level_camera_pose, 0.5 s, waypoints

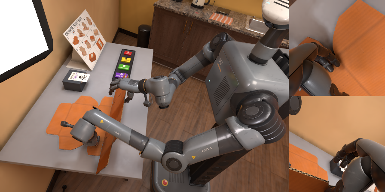R -50 587 537, -39 91 14, -86 -41 30, 59, tips 18 9 123, 27 85 125, 6 85 124, -16 85 121. L -171 753 443, 6 50 87, 4 -87 50, 59, tips 17 -9 124, 27 -85 125, 6 -84 125, -16 -85 121. Base. Camera 804, 9 73 68, 99 -12 0
R488647384461591514414459530059t500500500i500500500m500500500r500500500 L457688361506550587504413550059t500500500i500500500m500500500r500500500 B500500500

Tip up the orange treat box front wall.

R496652383459590515415457531057t500503500 L457691360506549587504413549069m500478498
